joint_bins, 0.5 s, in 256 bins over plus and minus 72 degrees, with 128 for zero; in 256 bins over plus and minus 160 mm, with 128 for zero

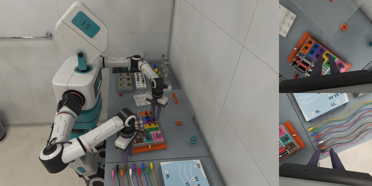R joints 130 83 -116 122 -79 99 -116, 341 -380 168, 0 0 -100, -43 -90 0, 39. L joints 90 10 -88 77 -91 91 -54, 491 2 95, 0 0 -100, 85 -52 0, 24. Torso joints 342. Base. Camera 398 -1009 994, -1 82 -58, 100 3 2

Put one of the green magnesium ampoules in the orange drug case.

128 128 128 128 128 128 128 77 129 162 130 157 130 131 126 57 128 128 128 128
